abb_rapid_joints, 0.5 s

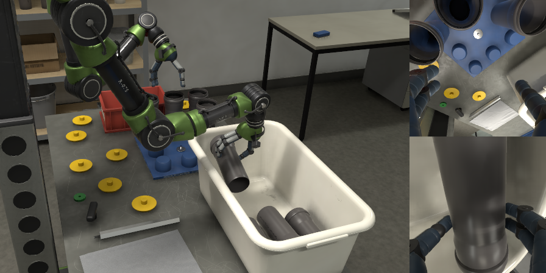R joints -8 21 80 7 -90 -166, 537 -110 204, -51 19 -84, -86 -1 51, 67, tips 0 -41 145, 12 43 147, -12 43 147. L joints 28 0 123 53 -104 132, 443 285 313, 2 -23 -97, 70 -69 18, 106, tips 0 62 145, 12 -61 147, -12 -61 147. Torso joints 715. Base. Camera -37 -1298 1038, 32 80 -50, 93 -35 4
T_ROB_R: MoveAbsJ [-7.6,20.8,80.3,7.4,-90.4,-166.1], vmax, fine, tool0;
T_ROB_R: g_MoveTo 66.9;
T_ROB_R: Set_thumb [0.0,-41.3,144.9];
T_ROB_R: Set_index [11.5,42.7,146.9];
T_ROB_R: Set_middle [-11.5,42.7,146.8];
T_ROB_L: MoveAbsJ [28.2,0.4,122.8,52.5,-104.3,132.3], vmax, fine, tool0;
T_ROB_L: g_MoveTo 105.8;
T_ROB_L: Set_thumb [0.0,62.1,145.4];
T_ROB_L: Set_index [11.5,-61.1,146.6];
T_ROB_L: Set_middle [-11.5,-60.7,146.7];
Set_torso [715.5];
Set_base [0.0,0.0,0.0];

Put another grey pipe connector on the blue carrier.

T_ROB_R: MoveAbsJ [-4.8,28.0,87.4,24.3,-103.5,-162.1], vmax, fine, tool0;
T_ROB_R: g_MoveTo 52.2;
T_ROB_R: Set_thumb [0.0,-13.3,138.4];
T_ROB_R: Set_index [11.5,17.8,142.9];
T_ROB_R: Set_middle [-11.5,18.7,142.9];
T_ROB_L: MoveAbsJ [18.4,10.1,118.3,67.7,-96.5,148.5], vmax, fine, tool0;
T_ROB_L: g_MoveTo 106.2;
T_ROB_L: Set_thumb [0.0,62.2,145.3];
T_ROB_L: Set_index [11.5,-60.9,146.1];
T_ROB_L: Set_middle [-11.5,-60.5,146.8];
Set_base [-0.1,0.0,0.0];
